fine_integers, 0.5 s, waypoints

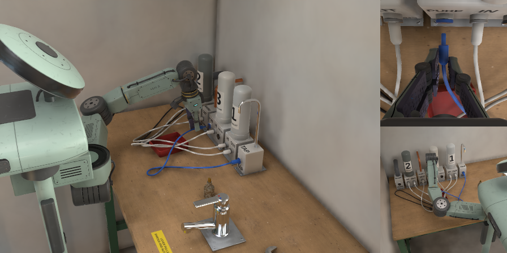R 703 328 65, 17 0 -99, 0 -100 -1, 13. Base. Camera 114 -1052 949, 33 80 -51, 93 -38 1
70348,32793,6458,-31251,23,-2674,1282,0,0,0

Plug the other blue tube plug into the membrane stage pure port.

71703,32639,6347,-31279,155,-2804,0,-7,-3,-1
